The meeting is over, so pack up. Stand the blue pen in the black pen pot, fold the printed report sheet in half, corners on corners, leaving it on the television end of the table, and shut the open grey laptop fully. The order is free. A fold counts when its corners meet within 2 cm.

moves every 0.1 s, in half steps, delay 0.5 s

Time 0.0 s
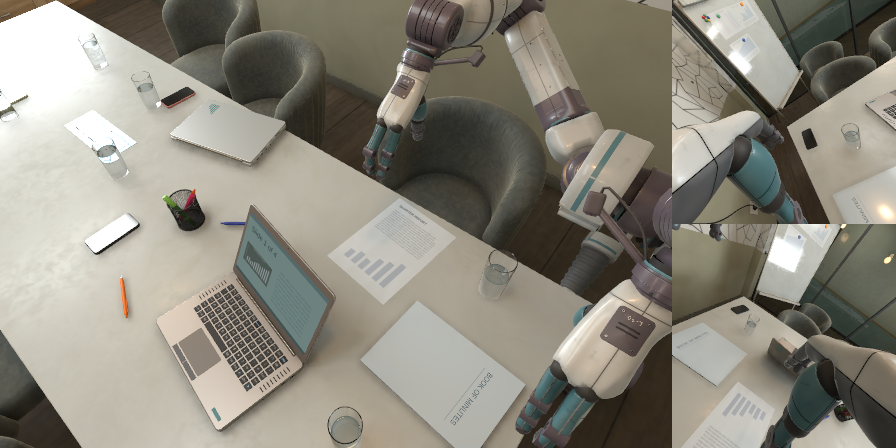C552 R526654418499600499433499425119t521486652i530630654m506630655e608633525 L563641293501600500567499574119t521514652i530370654m506370654e671632256

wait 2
R500502500 L500502500
Re501492504 Le502496498
Re499486506 Le504490498
Re499480506 L500500498e506486497
Re499480506 Le506488497
Re501478508 Le508486497
R500502498e499474508 Le508482497
Re499470510 Le508480497
Re499468510 Le508478497
Re499468510 Le508478497
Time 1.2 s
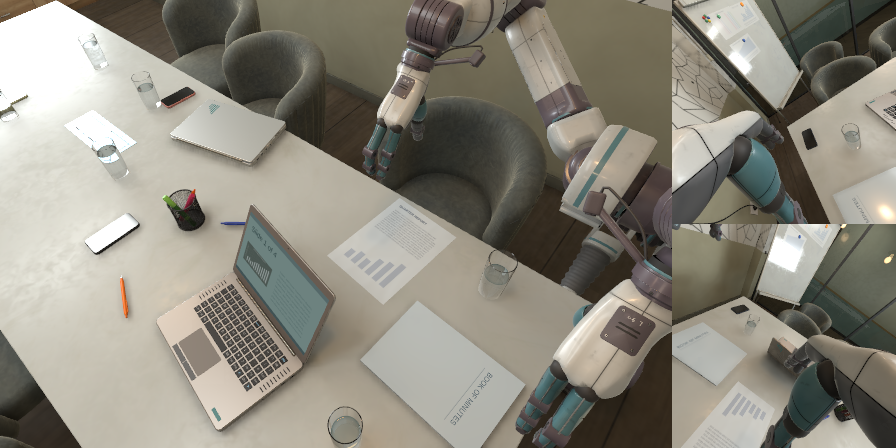C552 R526654418500600499433499425119t521486652i530630654m506630655e608631526 L563641293501600500567500574119t521514652i530370654m506370654e671630256

R500502500e499468510 Le508478497
Re499466510 Le508478497
Re499464510 Le508476497
Re499464508 Le508476497
R502500500e499466508 L500500500e508476497
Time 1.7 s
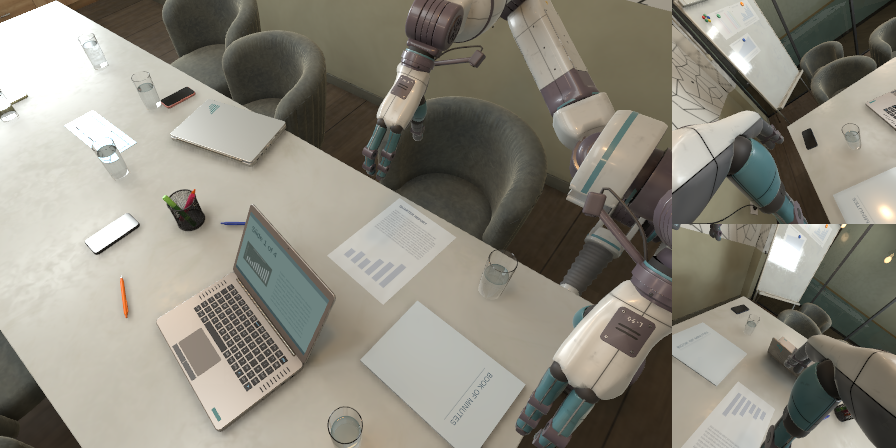C552 R526655418500600500433499425119t521486652i530630654m506630655e608624528 L563641293501600500567499575119t521514652i530370654m506370654e673625255

Re499466508 Le508478497
Re499466506 Le506476499
Re499468506 Le506478497
Re497468506 Le506478497
R500498500e497466506 L500498500e506476497
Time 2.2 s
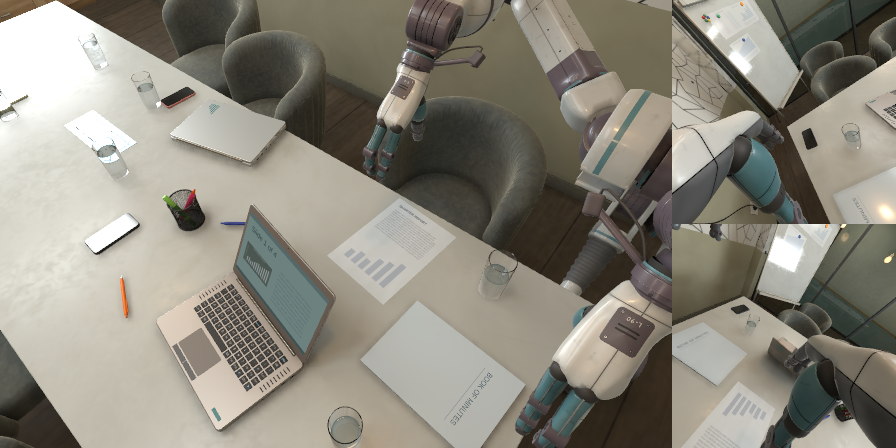C552 R526655418500600499433499425119t521486652i530630654m506630655e608615530 L563641293501600500567499574119t521514652i530370654m506370654e675619255

Re497466506 Le506476499
R500498502e499470504 Le506480499
Re499476504 Le504482499
Re498480502 Le504486499
Re498484502 L500498500e502490500
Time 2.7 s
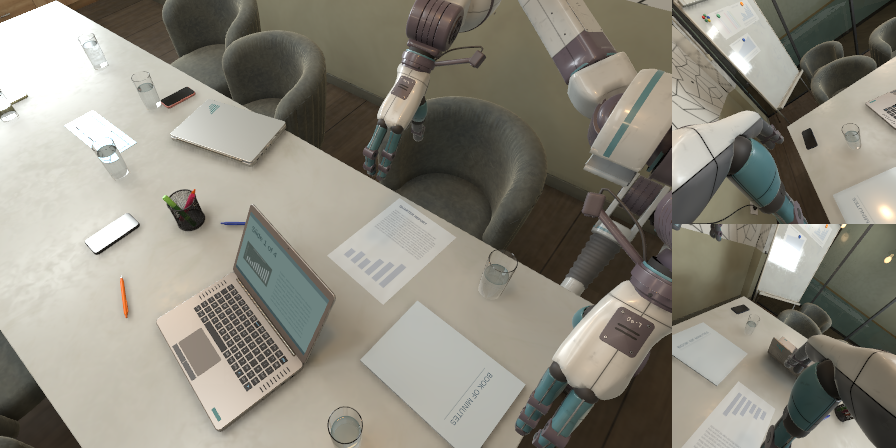C552 R526655418499600500433499425119t521486652i530630654m506630655e607607532 L563641293501600500567499575119t521514652i530370654m506370654e677613254

R502498500 Le502492500
hold
L500498500
hold
hold
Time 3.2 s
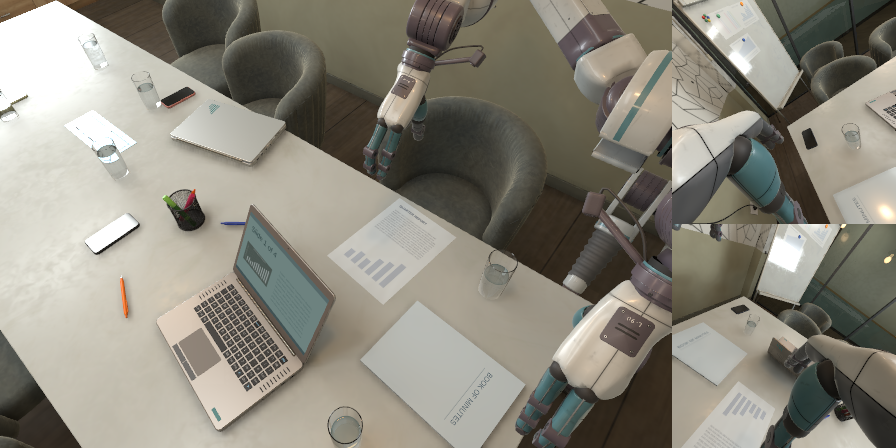C552 R526655418500600499433499425119t521486652i530630654m506630655e606599533 L563641293501600500567499575119t521514652i530370654m506370654e678608254

hold
R485516494495504507500t500503501i500497501m500497500
R472532486490508513500t500506501i500494501m500493500
R463544483488512518500t500509501i500491501m500490500
R461546483488512518500t500511501i500490500m500489500
R461550481486512520500t500511500i500490500m500489500
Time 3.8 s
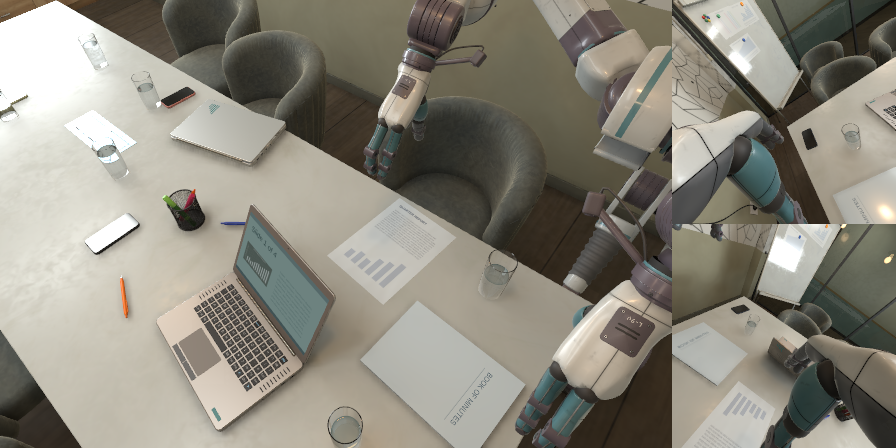C552 R526655418499600500433499425119t521486652i530630654m506630655e606598533 L563641293501600500567499574119t521514652i530370654m506370654e678607254

R459552479485514522500t500511500i500490500m500489500e472530502
R457556477485514522500t500510500i500489500m500489500e461558509
R455556478483514524500t500510500i500489500m500489500e455588510
R453558478485514524500t500511500i500489500m500489500e455602512
R454556476485514524500t500510500i500490500m500489500
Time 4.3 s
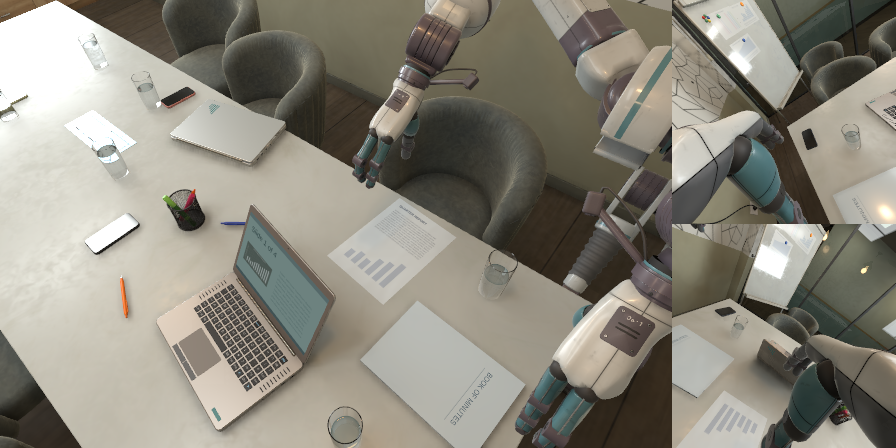C552 R520661415490599494429489430107t522494653i530621655m506622654e605597532 L563641293501600500567499574119t521514652i530370654m506370654e678607254

R454554474485514524500t500509500i500489500m500489500
R456556473485516524500t500509500i500489500m500489500
R454556476485516524500t500509500i500489500m500489500
R454556476485514522500t500509500i500489500m500489500
R452554474487512522500t500510500i500489500m500489500
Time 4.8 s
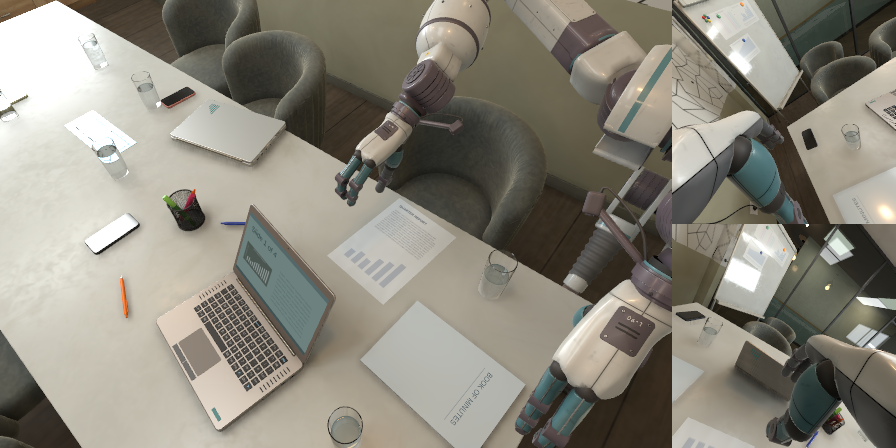C552 R506676409469593482426465443071t521512653i530603655m506603654e595613534 L563641293501600500567499574119t521514652i530370654m506370654e679607254

R452554472486512520500t500510500i500489500m500489500
R452550470488512518500t500511500i500489500m500489500
R454548470490510515500t500511500i500493500m500495500
R456538469493508511500t500505500i500497500m500499500
R460530471497504506500t500508498i500492498m500496499
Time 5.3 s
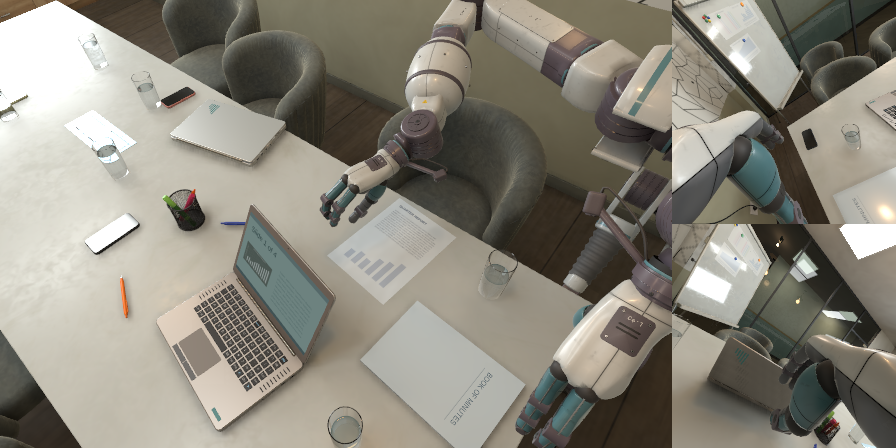C552 R494690402450583475428444459040t521526654i530586655m506586655e583634531 L563641293500600500567500574119t521514652i530370654m506370654e679607254

R462524473t500501500i500498500m500498500
R467520476500502502500t500502500i500499500m500499500
R480510484t501510497i500495498m500498499
Rt500501500i500501500m500499500
R500498500t499500500i500502500
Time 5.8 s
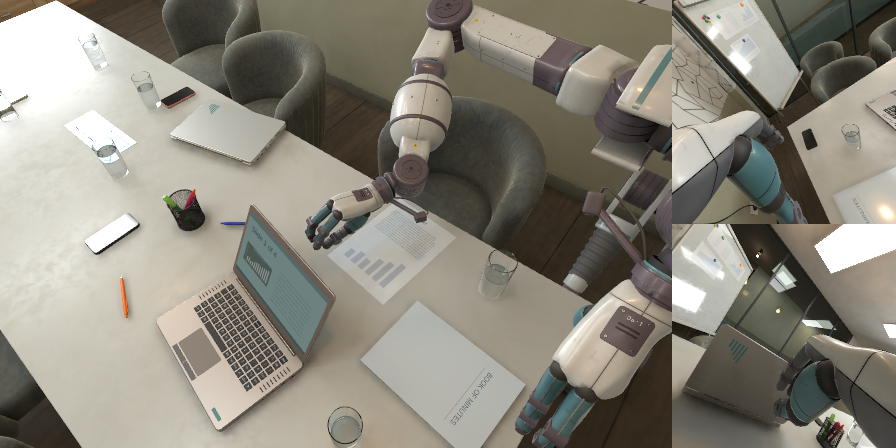C552 R482701395437573472434431471013t522540654i530573655m506574655e568642520 L563641293501600500567500574119t521514652i530370654m506370654e679607254

hold
R498498498
R480488484
R457474467
R437462452502498498500
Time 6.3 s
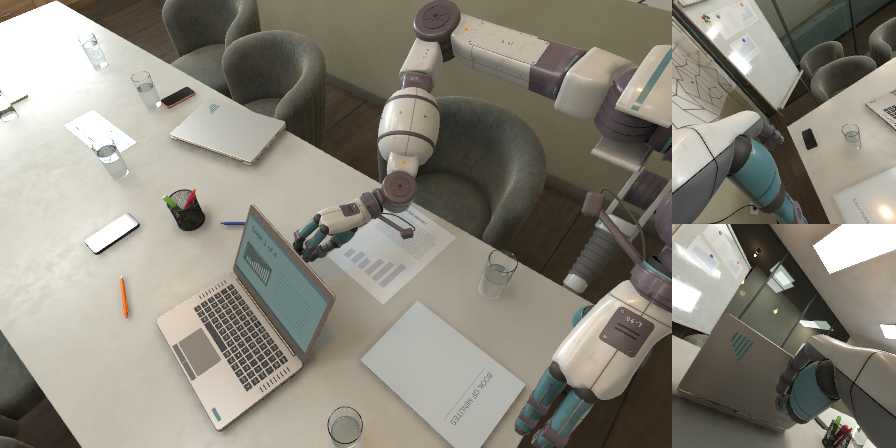C552 R474706389435571473435429472000t522548652i530567653m506571654e561643514 L562641292501600500567499574119t521514652i530370654m506370654e679607254

R426458443501498496500m500501500
R417460436503500494500
R413468433503500494500m500503500
R410480431503500494500m500504501
R411494433503500494500e445500420
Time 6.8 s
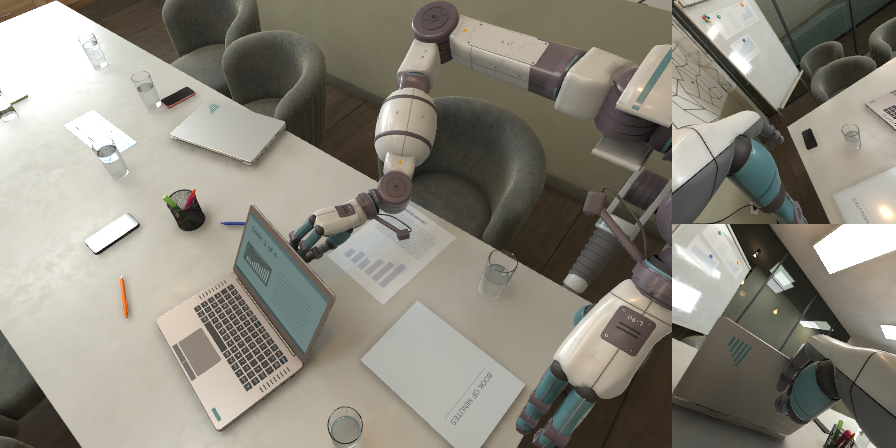C552 R470703386435571473435429473005t521545653i530571654m506570654e558643511 L563641293501600500567499574119t521514652i530370654m506370654e679607254

R413510433503500494500e446500410
R413524433501500494500i500503501m500501501e450500408
R417544436501500494500m500499500e453508405
R422554440503500496500i500505502e459514404
R429568447503500496500e466518408
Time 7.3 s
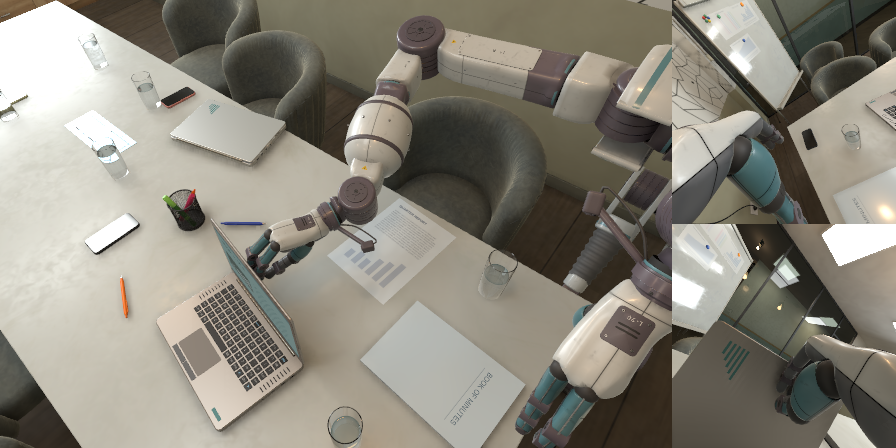C552 R450695370439575474431434471005t521545653i530570654m506570653e546645496 L563641293501600500567500575119t521514652i530370654m506370654e679607254

R435574452503502496500i500504502
R447578463503502496500
R460572469501500496500
R471566480501500496500i500499499
R480560484501502496500t501500501i500498499e494520454
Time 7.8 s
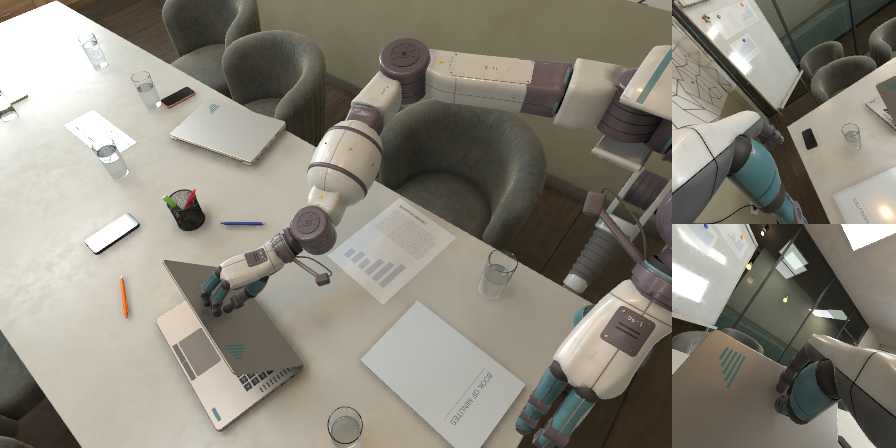C552 R428702354444579476427439469006t521545653i530570654m506572655e534646472 L563641293501600500567499575119t521514652i530370654m506370654e678607254

R487544490i500498499
R491532493
R494526499500500500500
R496522499
R498520498502500498500
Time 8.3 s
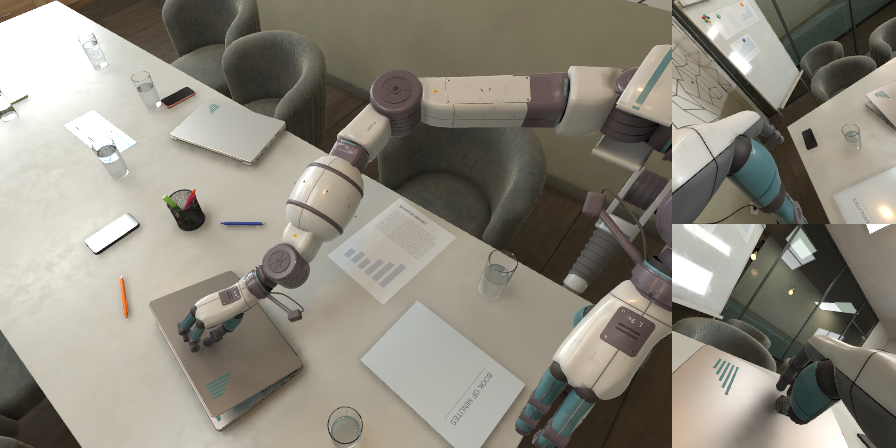C552 R415720344448583477424444467007t521545653i530573656m506572655e528653452 L563641292501600500567499575119t521514652i530370654m506370654e679607254

R498516498
R498508498t500499500
R500500500
R513482504
R526460511
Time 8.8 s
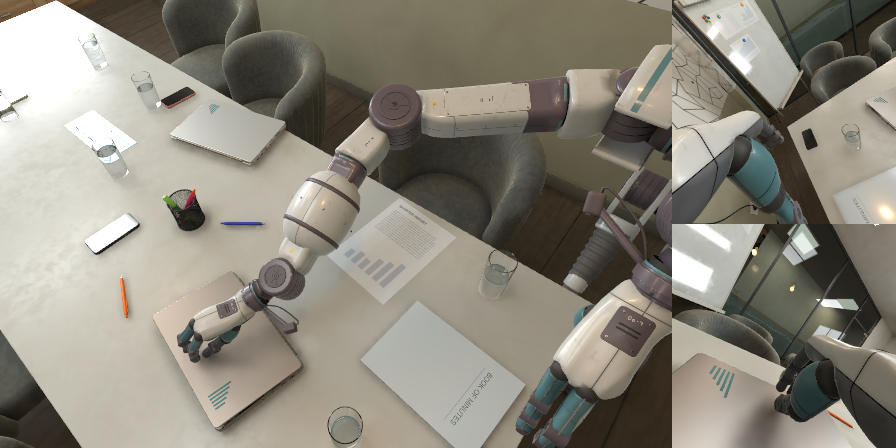C552 R413729342449583478423445468006t522545654i530572655m506572655e528656446 L563641293501600500567499575119t521514652i530370654m506370654e679607254

R536442515e507464554
R541438517e507462552
R534444516e508470547
R528458513e507476535
R515478506
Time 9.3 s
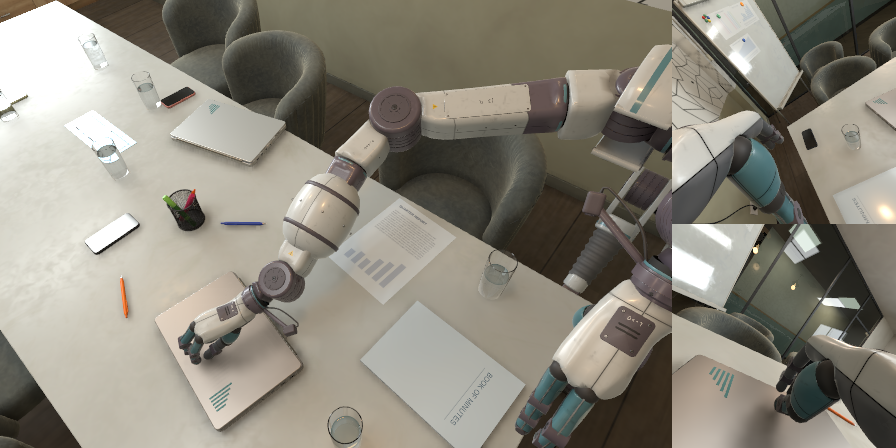C552 R414730342450584479423446467006t522545654i530572655m506572655e528656446 L562641293501600500567499574119t521514652i530370654m506370654e678607254

hold
hold
hold
hold
Rt500494501i500508502m500496497
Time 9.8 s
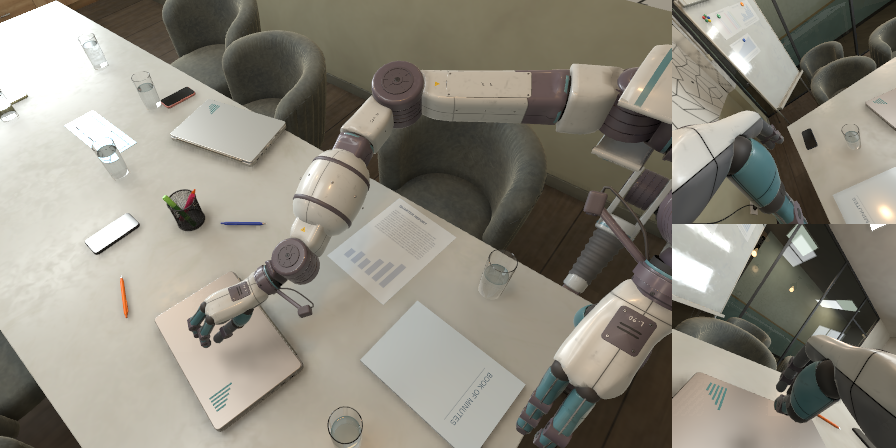C552 R423716346450584479423445467007t522544654i530572655m506572655e530649458 L563641293501600500567499574119t521514652i530370654m506370654e679607254

Rt499477503i498527504m501485482
Rt499457501i495545501m502479459
Rt500450498i494547497m502488448
Rt501462496i494533494m501498458
hold
Rt500493498
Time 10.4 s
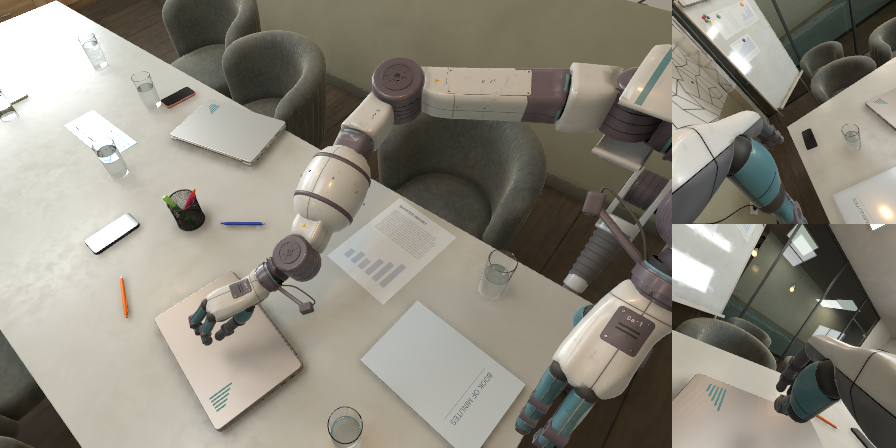C552 R423715346450584479423446467008t522544654i530573655m506571654e530648459 L563641293501600500567499574119t521514652i530370654m506370654e679607254

hold
hold
Lt521489503i501491497m500496500
Lt559453496i503475488m500480496
Lt574416475i505465478m500464489
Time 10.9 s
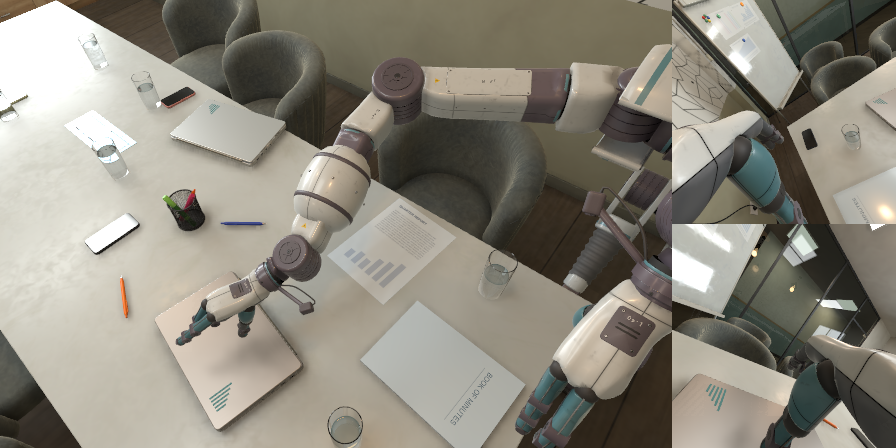C552 R423715346450584479423446467080t522490653i523627654m508554596e530648459 L563641293501600500567499574119t521514652i530370654m506370654e679607254

Lt549392450i507460469m500452477
Lt498399443i505475478m501467482
Lt475435461i503489488m501481486
Lt474470483i500500499m500491491
Lt486492498m500493493
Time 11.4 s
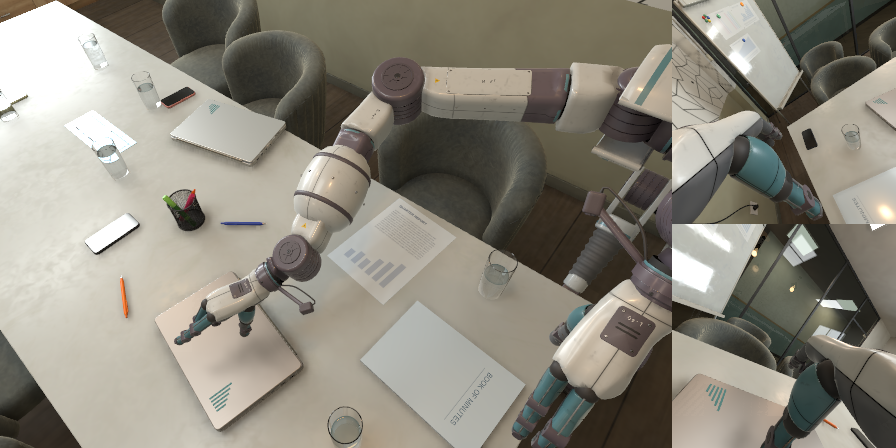C552 R423715346450584479423446467085t521486652i522630653m508554593e530648459 L563641293501600500567499575113t561490654i532355647m506358653e679607254

R507500505t500501501i500498501 L501504504500502500500t495497499i500496494
R536498528498496496500t500505501i499495501 L496520519498514496500t498499500
R570494555495490493500t500508502i499492502 L495536537493528493500t501500500
R595492580493486491500t500511501i499490501 L493550555491540489500t499500500
R610492588493486489500t500511501i500490501 L492554562489544489500t499499499i501496495
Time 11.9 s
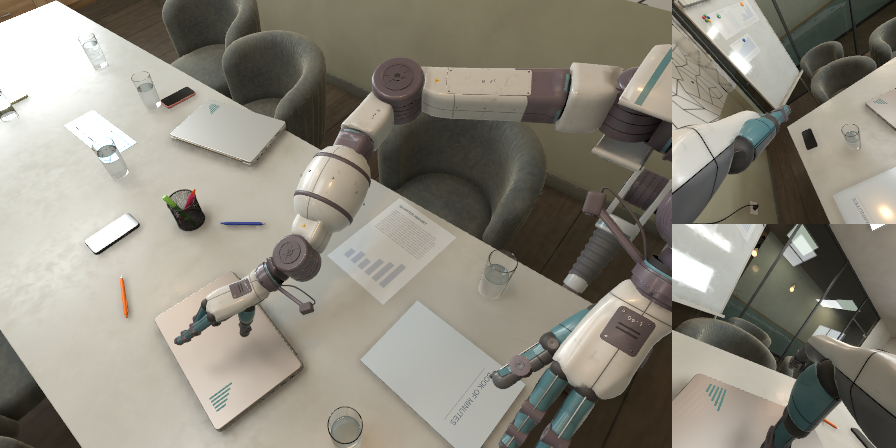C552 R423715346450584479423446467085t521486652i522630653m508554593e530648459 L563641293501600500567499575033t576374593i537328626m506314629e679607254

R615492592493484489500t500508500i500489500 L492560562491546489500
R615494590493484489500i500490500 L492562560491546489500i500501500e477518507
R615498590492484487500t500502498i500491500 L492562560491546489500i500501500
R617498590492484487500t500505499i500496500 L492560564491546489500t501500500
R615500590494484487500t500508500i500497500 L492562564490546487500i501494492
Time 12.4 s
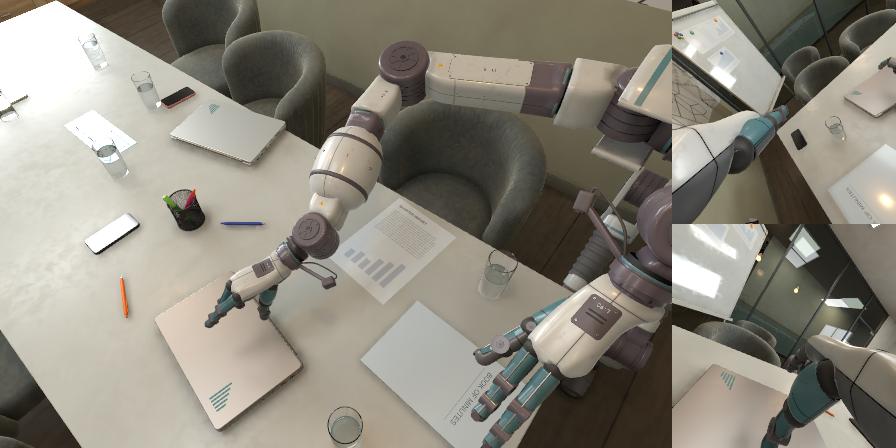C552 R438714358455585473423448464071t521495653i521619655m508554593e535647475 L562649300506600495581498559034t573373592i537326624m506310626e676610254

R615506590494484487500i501492500m501500499 L492562562490546487500
R614508588494484489500t500501500i500499500m501500500e607496597 L492562562491546489500t500501500
R615510590494484489500t500501500e615498590 L494562559491546489500t498500500
R616510588493486489500t500501500 L494560561491548489500t498499500
R617514590492486487500 L494560561491546489500i500501500e460518521
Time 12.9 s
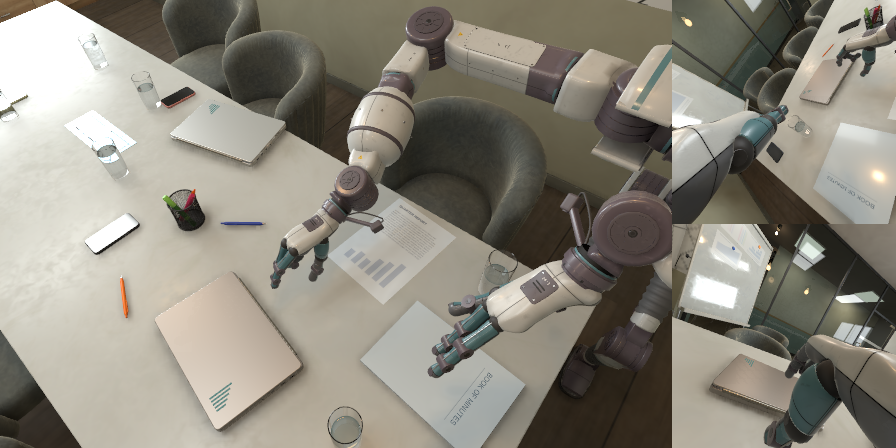C552 R468712380467587463424452457055t522505653i521607655m508554593e554644507 L560665316511598481597493521032t574372591i537330628m506310626e669615256

R616514588493486489500 L494560561491546489500i500497495
R614514588494486489500 L494560561491546489500t499500500
R615514590494486489500 L494562559491546489500t501500500
R613512590494486487500 L493560555491544489500t499500500
R615512590493484489500 L493560555493538491500
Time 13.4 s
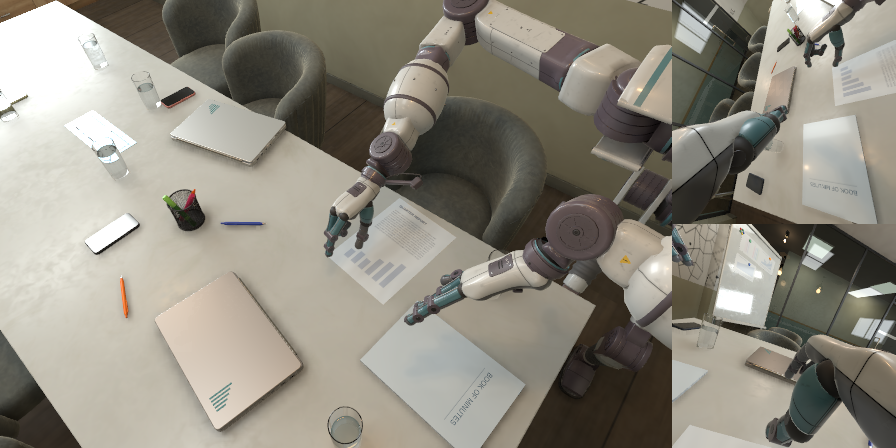C552 R497715403479587456425456450050t521509653i521605655m509554593e581641530 L558680331511594467596482480034t573372591i537326624m506310626e659622261

R614516588493484489500 L495562557495530493500t499500500e460524533
R610524585494486489500 L496566559495522495500
R599538578494488489500e569466505 L494566559496516497500i500501500
R574558559497490490500e547502506 L491568558498514496500i501497495e462550537
R550572540e525532507 L491568554498514496500e468582532
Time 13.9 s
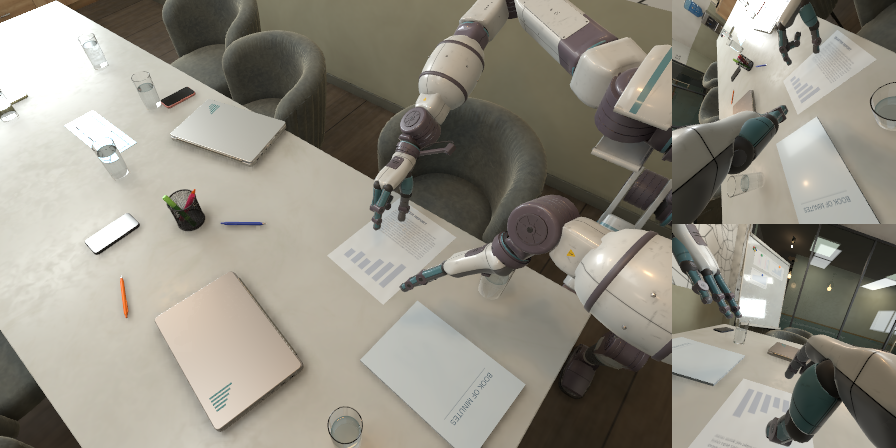C552 R527718426491586450428460444049t521510653i521605655m509554593e612631544 L555696346504589455579470446033t573372591i537326624m506310626e648628268

R529574522e507540505 L494560547498512498500e477598527
R518562514e499536504 L497546537498510498500e485586524
R509536505e494520501 L499526520e492552517
R504514503e494504501 L499508508e499518504
R502502502500500500500e496498499
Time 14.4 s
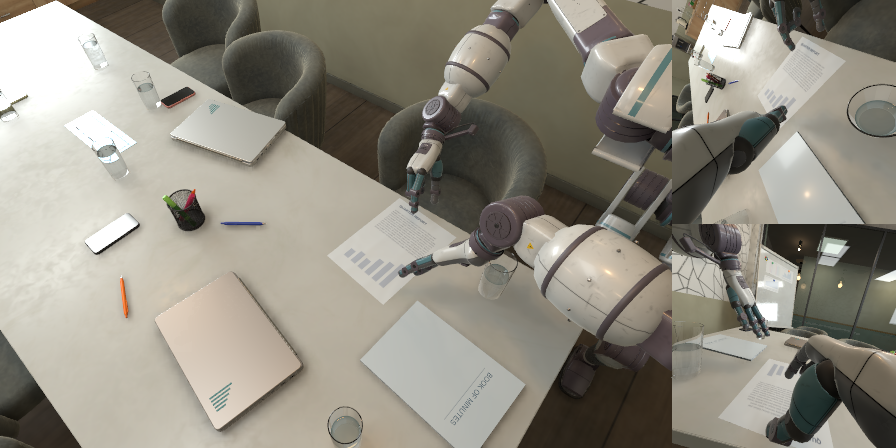C552 R551728444502584446431462438049t521510653i521605655m509554593e634624547 L554713361500588452567464435033t572372591i537328626m506310626e637636278

hold
hold
hold
R500504502
R499508504
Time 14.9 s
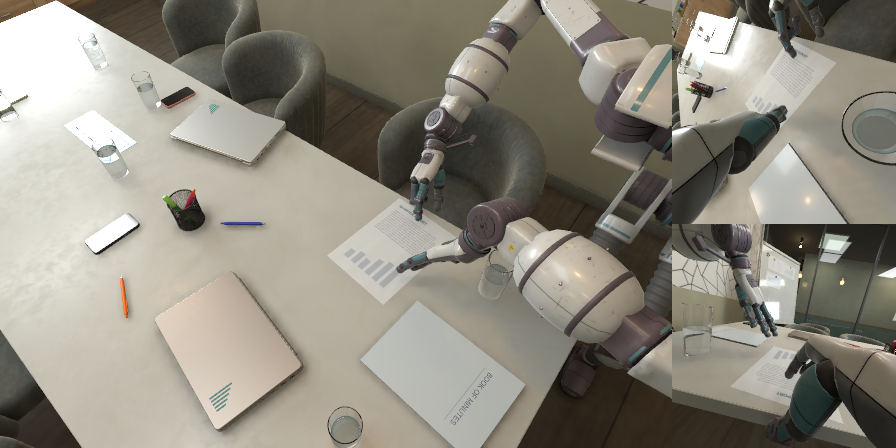C552 R555738447503584446431462438049t521510653i521605655m509554593e636632548 L553721367499587451562462432034t572372591i537326624m506310626e633653283

R499510506502500500500
R499510506 L500500500500502500500
R501512506
R501512504
R501510504
R498510502
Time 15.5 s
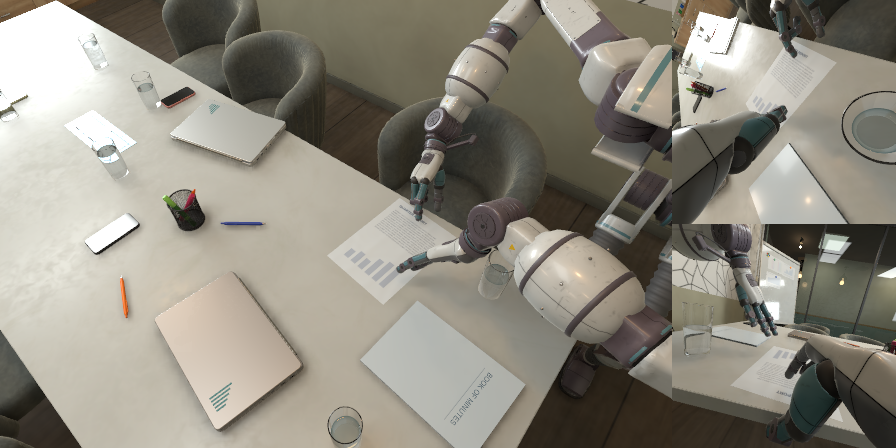C552 R555739447503584445431462438049t521510653i521605655m509554593e635632548 L553721367499587451562462432034t572372591i537326624m506310626e633653283

R500512500
R500512500
R500512500
R500512500
R500512500
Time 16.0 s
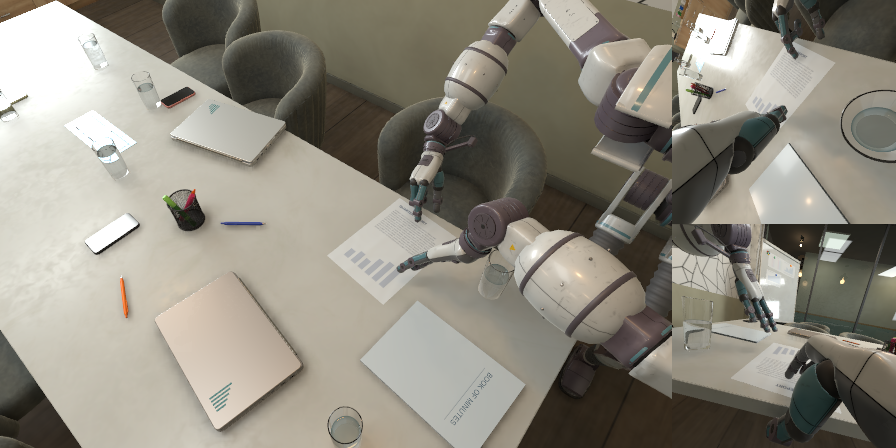C552 R555742448503584446431463438049t521510653i521605655m509554593e635634548 L553721367498587451562462431034t572372591i537326624m506310626e633653282

R500500500
hold
hold
hold
hold
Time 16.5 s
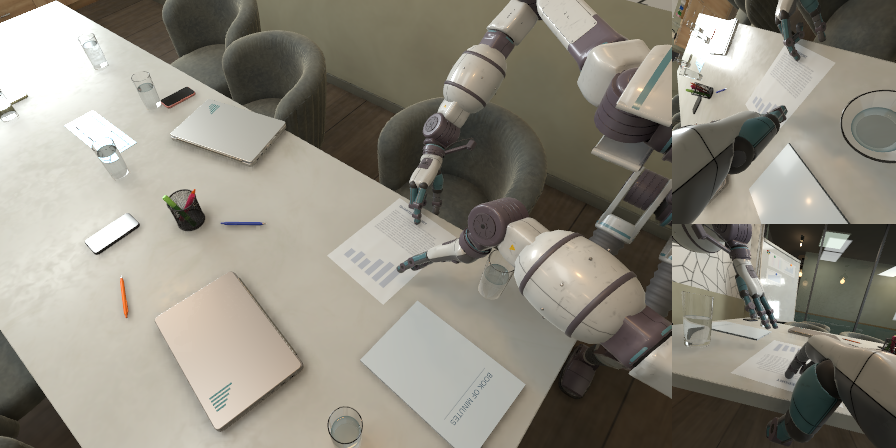C552 R555745448503584446431463438050t521510653i521606655m509554593e634636548 L553721367498587451562462431034t572372591i537326624m506310626e633653282

Ri500499500
R500500502
R507502509
R516504518
R527504525 L499510504e501526504
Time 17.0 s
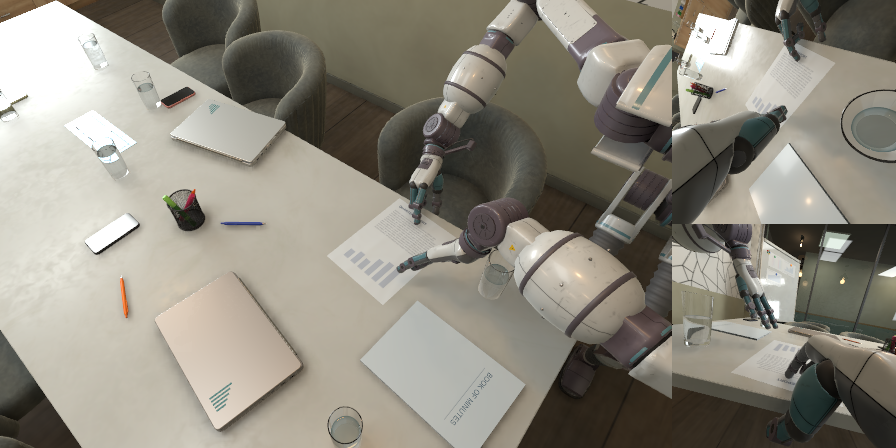C552 R555745448503584446431463438050t521510653i521606655m509554593e634636548 L553721367498587451562462431034t572372591i537326624m506310626e633653282

R532504528 L497524510e501556510
R534504528500500498500i500497500 L496538515e500560514
R532504528 L496542515e500558516
R528502527i500496500 L496538515500500500500e500554516
R523502521i500495500 L498532514e502552516
R511498511496502501500i500495500 L497526508e503536510
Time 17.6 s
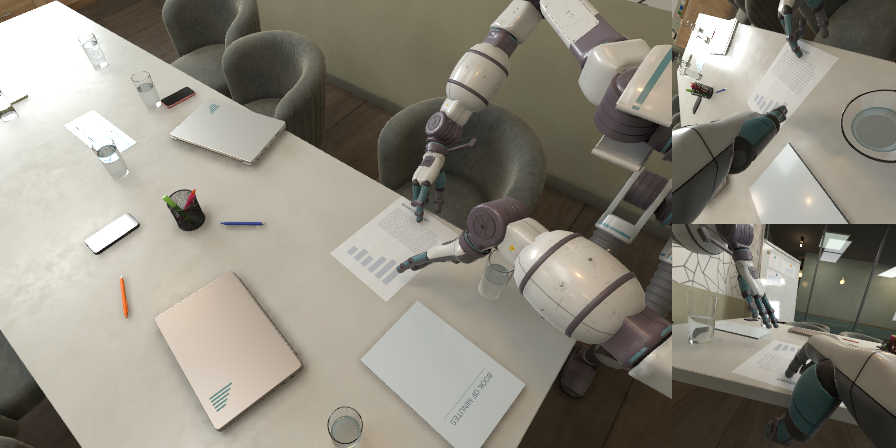C552 R557745451503584446431462438050t521510653i521607655m509554593e637635549 L553721367498587451562462431034t572372591i537326624m506310626e633655283

R500492500490508503500i500496500e526516501 L498528502
R484492488486512504500t500504500i500497500e520530501 L500526500
R475496479484514504500t500507500i500495500e516544502 L500518500
R469502476485514506500t500510500i500492500e508550501 L500516500e504516501
R471504478487514506500t500511500i500490500e504548499 L500512500e506526503
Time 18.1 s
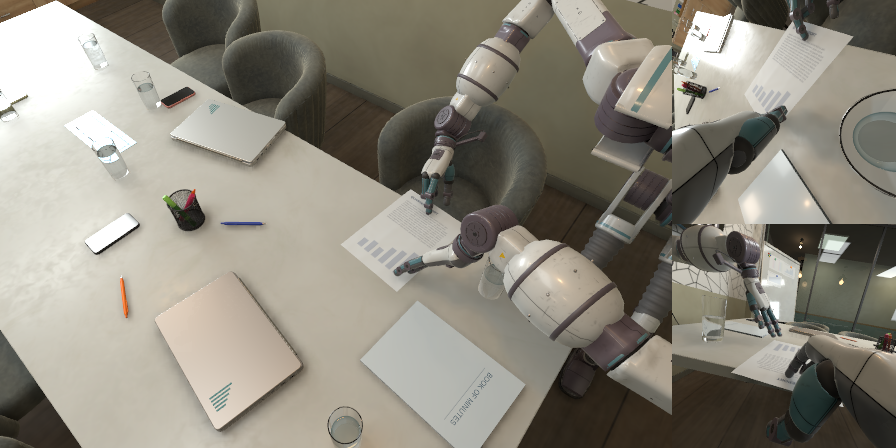C552 R565745458503584446431462438050t521510653i521607654m509554593e645632549 L552730371499587451562462431034t572372591i537326624m506310626e633670287

R480504484490510503500t500509500i500495500e502532500 L500510500i500501500e506524503
Rt500503500i500495500 Li501496495
Rt500502500 Li502496494
Ri500496500m499500499 Li502495493
Rt500500499i500499500m499500500 Li502499497
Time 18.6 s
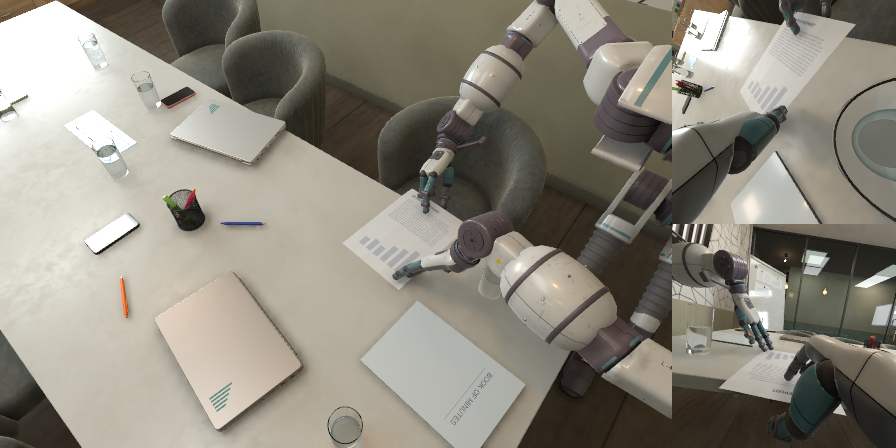C552 R561744454494577437427453450040t521516653i521599655m509554593e650640549 L552736371498587451562462431034t572372591i537326624m506310626e634674288

Rt500503500i500498500 Li502499496
Rt500503500i500497500 Li502499495
Rt500500501i500499500 Li503495490
Rt500501500 Li502497493
Rt500501500i500499500 Li500499500
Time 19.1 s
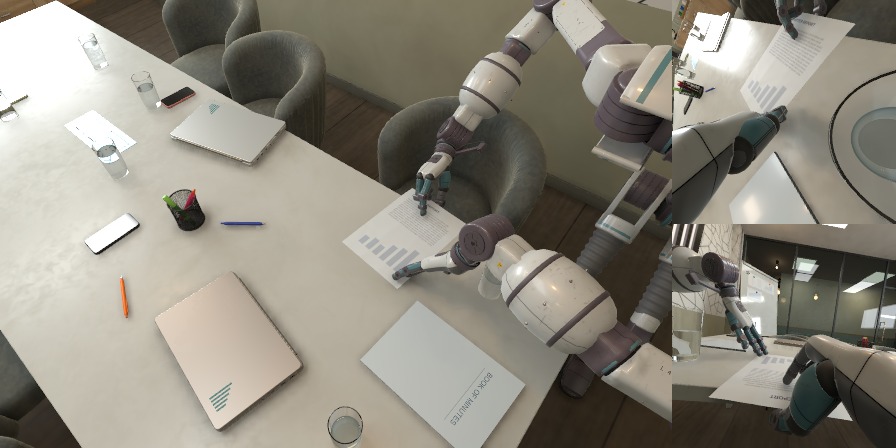C552 R558744452490574434426450455028t521524653i522591655m509554593e650644549 L552737371497588452562464431035t572372591i536324622m506310626e635677288

R502496500t500505499i500495500 Li499499501
R502490504t500506500e496482501 Li499502506
R505486505i501495500e494472501 Li499502504
R505488505t500504500i501495500e494474501
R504488503t500504500i501495500e496476501 Lm501501501
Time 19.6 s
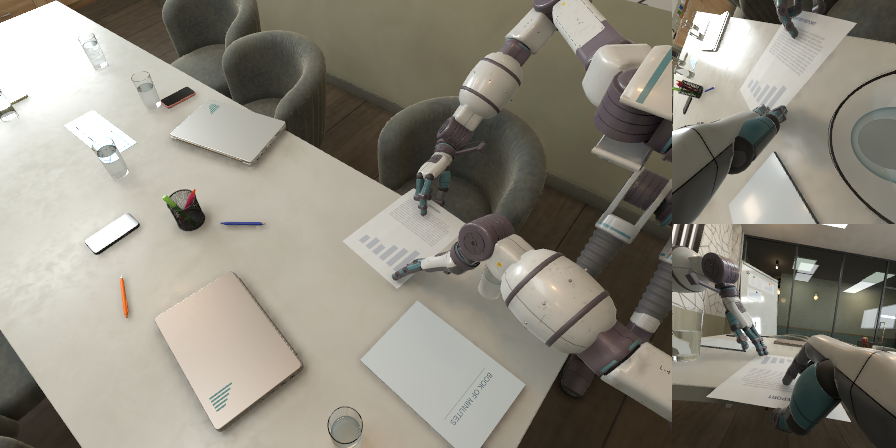C552 R558744452490574434426450455026t521526654i522589655m508554593e650644549 L552737371498588452562463431037t572372591i539320613m506310625e635677288

R505488505t500505500i500495500e492476499 Li500501501
R505488505i500495500e492474499
R504486503t500504500i500495500e492474499 Li500501501m502501501
R504490501t500505500i501495500e494482499
Rt500505500i501495500e498490500
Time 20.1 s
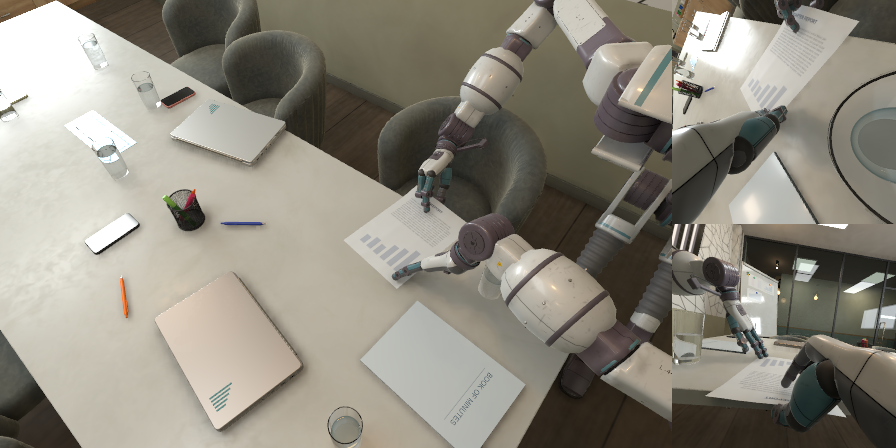C552 R559742453490574434426450455016t522532653i523583655m508554593e649640549 L552737371498587452562463431036t572372591i538322619m506310625e635677288

Rt500505500i501495500
Rt499505500i500495500 Li499501501
Rt499505500i500495500
Rt499505500i500495500 Li499501502
Rt500505500i501495500
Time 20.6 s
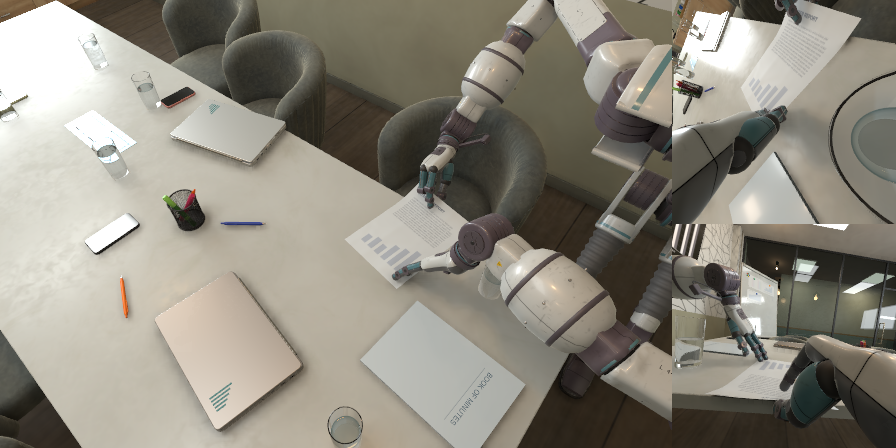C552 R560739454490574434426450455005t522539653i524575655m508554593e647634549 L552737371498587452562463431036t572372591i538323619m506310625e635677288

Rt501505500i501495500
Rt501505500i501494499 Lm502501502
Rt500506500 Li501500500
Rt500508499 Li501499499
Rt501508498i501494498m500500499 Li501500500m502500499
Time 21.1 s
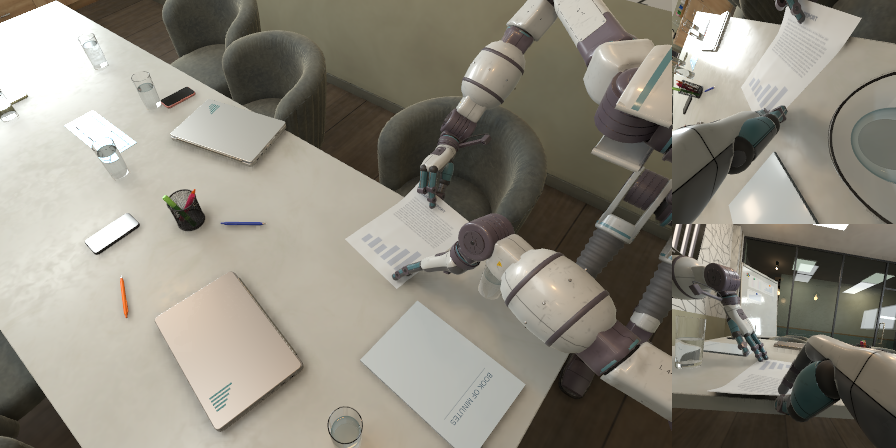C552 R560739454490574434426450455000t521546654i525568655m508554593e647634549 L552737371498588452562463431035t572372591i537323620m506310625e635677288

Rt501512496i501489496m501500497
Rt501514495i502486495m501499496 L500502500m501501501
Rm500500496
Rm500500496 Li500501500m501502502
Rm500500496
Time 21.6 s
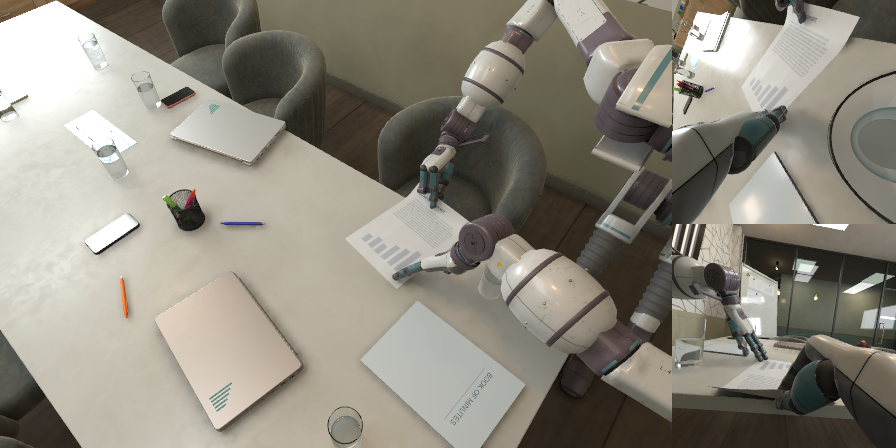C552 R560739454490574434426450455000t521549655i525567656m508554593e647634549 L552737371497588452562464431036t572372591i538322619m507310626e635677288

Rm500500496
Rm500500496
R498498500502500500500m500500496
R492484497507504491500m500500496e479460497 Lm500502502
R485470490512506480500e455422492 L500504500
